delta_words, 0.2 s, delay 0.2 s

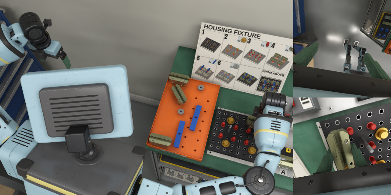R 387 1213 471, 0 100 0, -31 0 -95, 41. L -438 933 644, 0 100 0, 94 0 -35, 110. Base. Camera 1294, -7 89 45, 100 8 0

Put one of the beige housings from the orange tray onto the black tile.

R left 1 down 9 tipaway 1 close 10 L right 0 B500500500
